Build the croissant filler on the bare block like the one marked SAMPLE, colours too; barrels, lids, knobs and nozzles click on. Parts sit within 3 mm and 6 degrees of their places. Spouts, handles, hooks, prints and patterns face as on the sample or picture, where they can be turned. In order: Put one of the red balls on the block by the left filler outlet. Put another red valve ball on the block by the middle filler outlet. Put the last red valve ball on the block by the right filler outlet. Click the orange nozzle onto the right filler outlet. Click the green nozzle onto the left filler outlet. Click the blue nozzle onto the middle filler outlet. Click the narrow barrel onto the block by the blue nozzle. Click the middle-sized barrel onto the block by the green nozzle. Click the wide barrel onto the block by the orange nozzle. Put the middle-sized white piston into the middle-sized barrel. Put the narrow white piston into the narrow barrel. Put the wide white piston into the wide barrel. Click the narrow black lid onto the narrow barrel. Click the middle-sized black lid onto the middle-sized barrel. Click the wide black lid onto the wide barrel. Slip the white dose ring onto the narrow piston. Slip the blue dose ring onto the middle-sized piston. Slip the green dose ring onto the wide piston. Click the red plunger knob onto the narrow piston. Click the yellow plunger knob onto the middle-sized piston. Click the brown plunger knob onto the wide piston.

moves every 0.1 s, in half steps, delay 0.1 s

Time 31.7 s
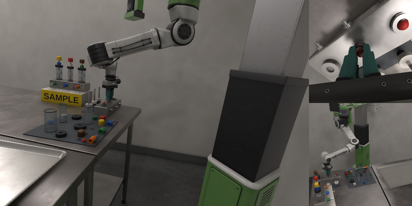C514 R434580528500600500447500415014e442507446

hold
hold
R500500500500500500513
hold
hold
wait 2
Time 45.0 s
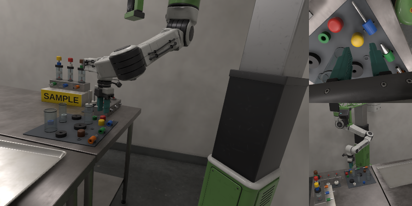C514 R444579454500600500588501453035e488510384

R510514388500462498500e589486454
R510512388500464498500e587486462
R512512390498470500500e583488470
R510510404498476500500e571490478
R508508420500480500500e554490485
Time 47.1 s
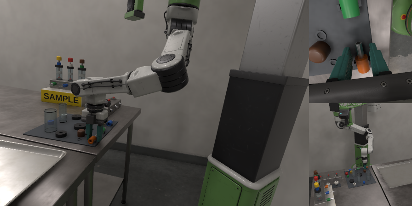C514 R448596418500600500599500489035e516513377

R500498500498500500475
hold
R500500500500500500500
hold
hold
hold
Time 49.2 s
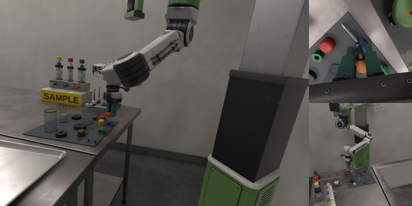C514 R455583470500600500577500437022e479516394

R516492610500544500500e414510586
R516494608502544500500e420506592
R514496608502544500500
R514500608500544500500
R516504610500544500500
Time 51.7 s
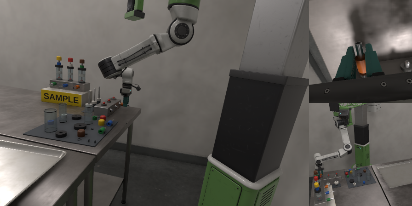C514 R459592546501600500488500401022e449520465

R474500503
R478500504
hold
R490500502
R498500500
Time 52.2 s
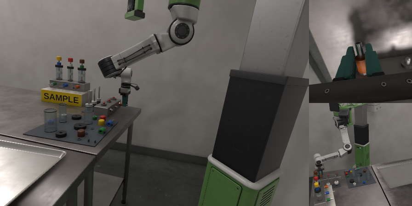C514 R458592546502600500488500401022e449520465

R502500500
R504500498
hold
hold
R504500498498500500513
hold
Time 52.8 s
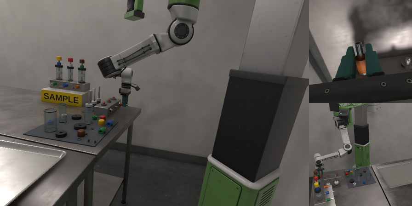C514 R458592546500600501488500401022e448520465

hold
hold
hold
hold
R500496500
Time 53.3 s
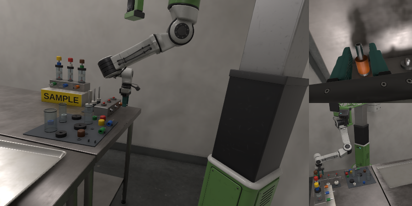C514 R459592546500600500488500401035e449520465

R500484500
R500466500
R500440498500498500500e484472496
R500418490500496500500e478462490
R497414472500490500500e479464472
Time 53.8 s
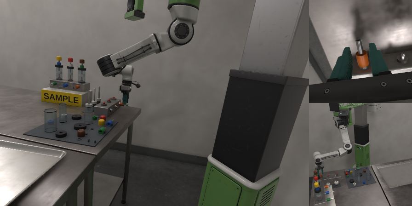C514 R459583546500600500489500401035e445515464

R495426450500484500500
R494454426500476500500
R494480408500468500500
R494500398500460500500e520512396
R492508396500454500500
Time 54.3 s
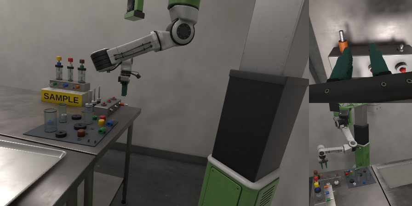C514 R457569528500600501510501401035e446513443

R492512394498452498500
R492512394498452498500
R492512396498450500500e554510395
R492512394500450500500
R492512394500450500500
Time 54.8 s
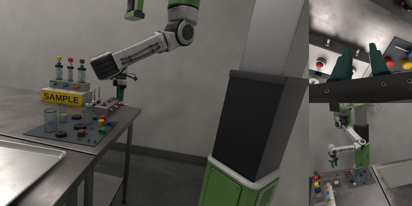C514 R455573500500600500553500415035e460517414

R492512396498450500500
R492512396498452500500
R492512394500452500500e586494420
R492512394500450498500e588490426
R492512396500450498500
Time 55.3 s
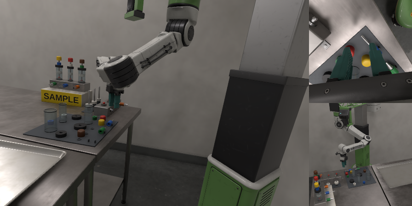C514 R453576472500600500585501447035e483517392

R492512396498454500500
R492514400498458500500
R492520416500464500500
R495524434500472500500
R497522458498482500500
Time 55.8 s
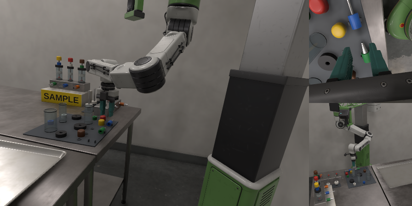C514 R451580447500600501598500483035e504517382

R499516476498488500500
R498508490
hold
hold
hold
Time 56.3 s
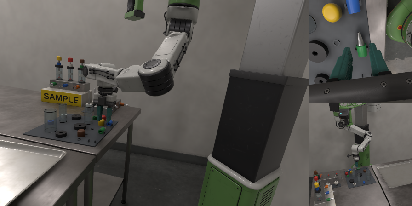C514 R451583442500600500599500490035e506518381

R500514500
R500530500e502506502
R500548500500502500500
R500554500
R502546502
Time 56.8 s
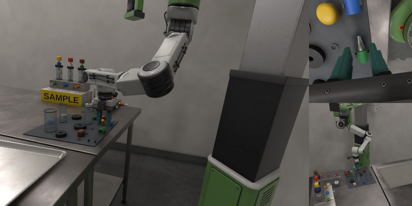C514 R451592442500600500599500489035e506520383

R500528500
R500514500
R500504500
hold
hold
hold
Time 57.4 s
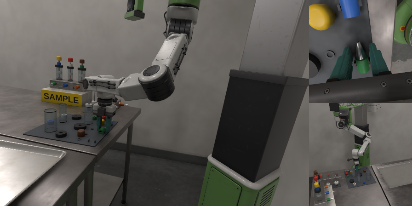C514 R451596442500600500599500489035e507522384

R500498500500500500475
hold
hold
hold
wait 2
R500498500
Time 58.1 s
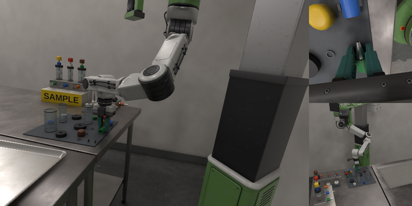C514 R451596442500600500599500489022e507522384

R500484500
R500464500
R502442502500506500500
R502426508500514500500
R503430526500528500500e466462487
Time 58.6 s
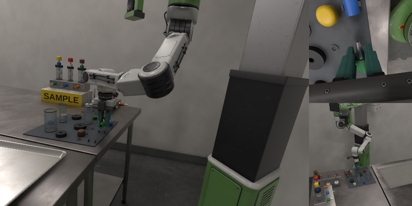C514 R451585443500600500599500484022e505518382

R507448548500544500500e448468499
R510474572500558500500e430482516
R514494590500568500500e417494530
R516508602500572500500e409502546
R518516606502572498500e407506560
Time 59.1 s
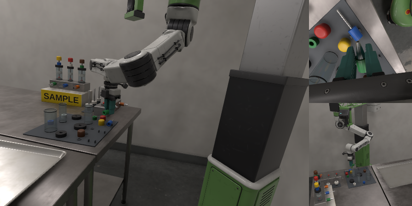C514 R454579463500600499577500436022e486513387

R518524608502572498500
R516528608500572500500
R516530606500572502500
R516528602502570500500
R514526588502564500500
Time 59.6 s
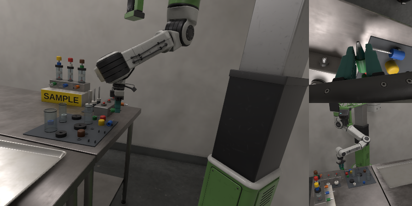C514 R458586491500600500521500402022e464517409

R510520574502556500500
R507514550500540500500
R505508530500526500500
R502502514
hold
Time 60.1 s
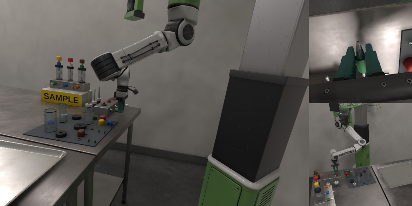C514 R460590503500600500488500401022e456517422

R500500500
hold
hold
R490506500e494492502
R480512502e494494504
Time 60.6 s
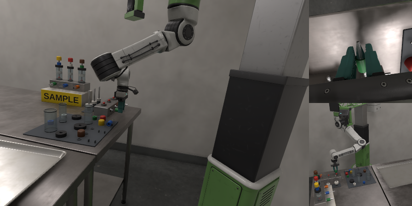C514 R459590503500600500489500401022e456517422

R476508503
R478502504
R478500502
R478500502
R476500501
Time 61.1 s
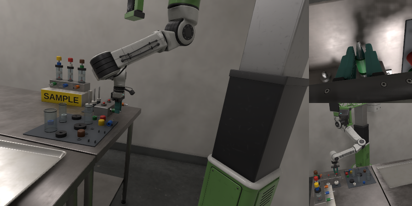C514 R454592504501600500489500401022e455516423

R474500503
R474500503
R482500502
R490500500502500506500
R498500500
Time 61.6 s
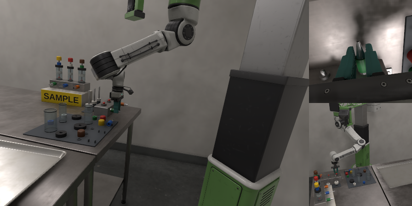C514 R453592504502600500488500401022e455516423

R502500500
R504500498
hold
hold
R504498498500500500513
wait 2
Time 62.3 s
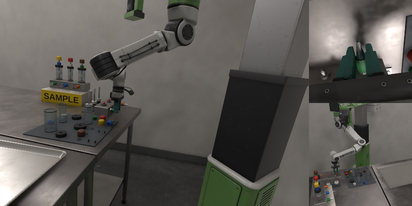C514 R453592504500600501488500401022e455517423

hold
hold
hold
hold
hold
R500492500
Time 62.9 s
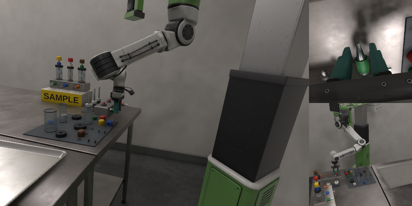C514 R454591504500600500488500401035e455516422

R500476500
R500458498500498500500
R500446498500496500500
R500450486498488500500
R501464468500474500500e511486466
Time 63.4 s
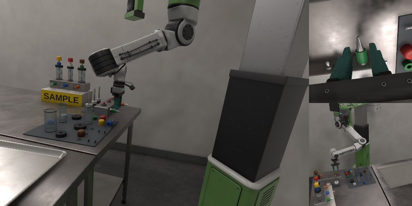C514 R454581503500600500492500400035e454513421

R501480454500456500500e527498453
R499490448500440500500e539512449
R499496446500428500500e549522449
R501500446500424500500e555526449
R499504446500424500500e559528453
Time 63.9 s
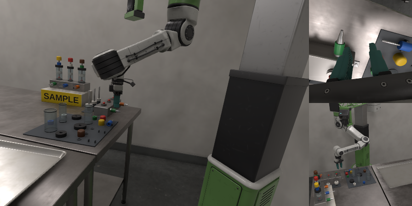C514 R454578489500600500546500411035e465516407

R499508448500424498500e561530457
R499510446500424498500e565530461
R501512448500424500500e567530465
R501512448498428500500
R499512448498434500500
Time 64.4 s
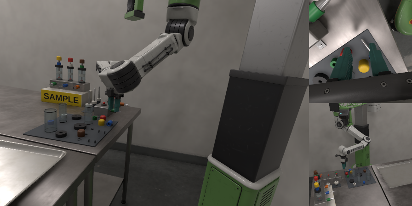C514 R454581475500600500592500461035e482524397

R499510454500446500500
R501508464500464500500
R502506478500480500500
hold
R500500498
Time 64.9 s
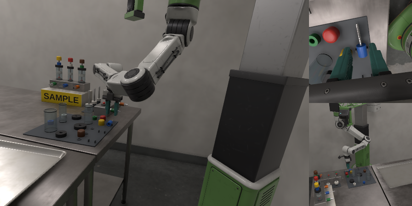C514 R454583467500600500600500490035e492527394

hold
hold
R500514500
R500532500500502500500
R500548500
R500554502500502500500e506510506
